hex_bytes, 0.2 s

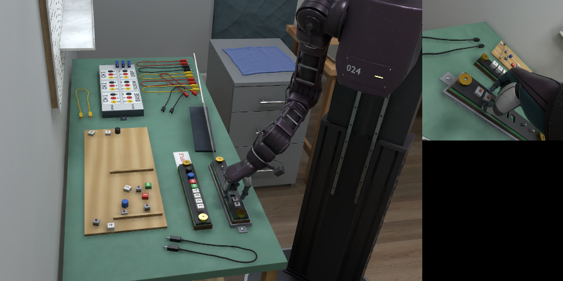R 130 851 1035, 0 100 0, -98 0 -19, 18, tips 12 18 105, 13 61 106, 6 36 62, -8 34 55, -18 33 49. Base. Camera 896, 4 54 84, 100 -7 0

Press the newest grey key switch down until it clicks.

81287F799800800800C6B800800800800800800800800800800800800800800800800800800
